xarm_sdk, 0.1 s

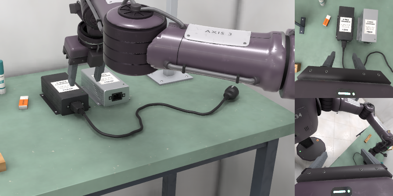R 365 46 433, -20 63 -75, 60 68 42, 110. L 656 380 130, 39 0 -92, 0 -100 0, 55. Camera -354 787 600, 78 -45 -43, -49 -87 3
right.set_servo_cartesian([365.4, 46.1, 432.8, 150.7, -31.0, 154.8])
right.set_gripper_position(850)
left.set_servo_cartesian([656.4, 379.9, 129.8, -179.9, -23.0, -0.3])
left.set_gripper_position(427)

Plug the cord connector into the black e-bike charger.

right.set_servo_cartesian([365.8, 46.3, 432.7, 150.7, -31.0, 154.8])
left.set_servo_cartesian([645.0, 380.1, 141.1, -179.9, -22.4, -0.3])
